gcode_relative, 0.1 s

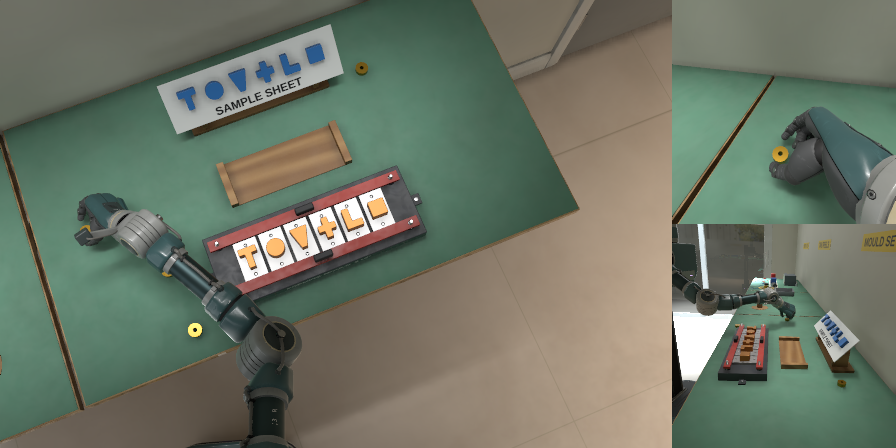R 649 201 35, -18 59 -79, 96 29 0, 25, tips 15 19 125, 15 74 126, 6 44 74, -10 40 66, -21 39 59. Base. Camera 213 -291 1485, 27 -2 -96, -7 -100 0

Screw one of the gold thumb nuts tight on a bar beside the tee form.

G91 G1 X-0.6 Y-0.1 Z-4.5 A0.0 B0.0 C0.0 S19.1
M100 (thumb) 0.0 1.2 0.0
M100 (index) 0.0 -1.3 0.0
